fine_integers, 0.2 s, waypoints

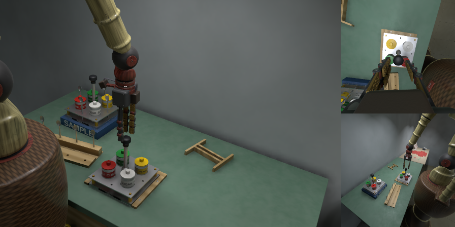R 418 -103 224, 1 0 -100, -94 -35 -1, 47. Base. Camera -297 -838 896, 69 52 -50, 64 -77 8
41831,-10275,22383,-25805,17875,-108,4719,0,0,0

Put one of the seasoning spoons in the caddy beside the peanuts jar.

42220,-7463,23372,-25825,17863,-82,2619,6,4,1
